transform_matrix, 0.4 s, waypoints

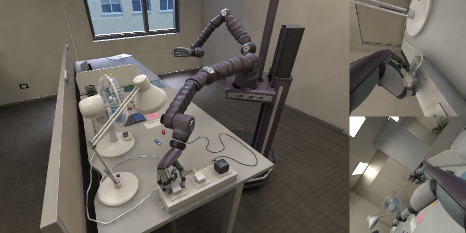R 565 -42 350, -4 99 13, 100 3 9, 114, tips 15 -24 137, 21 109 141, 4 109 141, -13 110 136, -28 111 118. L 292 983 69, -43 43 -79, -74 -67 4, 27, tips 16 -11 140, 15 -72 141, 7 -34 76, -9 -32 66, -22 -32 59. Camera 133 1408 666, 28 -80 -52, -95 -31 -3
right matrix: -0.087 0.995 -0.039 0.565 -0.134 0.027 0.991 -0.042 0.987 0.092 0.131 0.350; gripper: 0.114; thumb: 0.015 -0.024 0.137; index: 0.021 0.109 0.141; middle: 0.004 0.109 0.141; ring: -0.013 0.110 0.136; little: -0.028 0.111 0.118
left matrix: 0.509 -0.745 -0.431 0.292 -0.609 -0.666 0.431 0.983 -0.608 0.043 -0.793 0.069; gripper: 0.027; thumb: 0.016 -0.011 0.140; index: 0.015 -0.072 0.141; middle: 0.007 -0.034 0.076; ring: -0.009 -0.032 0.066; little: -0.022 -0.032 0.059

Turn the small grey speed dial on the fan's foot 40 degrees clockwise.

right matrix: -0.088 0.995 -0.039 0.565 -0.135 0.027 0.990 -0.042 0.987 0.092 0.132 0.350
left matrix: 0.587 -0.705 -0.398 0.318 -0.545 -0.707 0.450 0.954 -0.599 -0.048 -0.799 0.090; gripper: 0.028; thumb: 0.015 -0.010 0.140; index: 0.015 -0.073 0.141; middle: 0.007 -0.035 0.080; ring: -0.009 -0.032 0.070; little: -0.022 -0.032 0.062
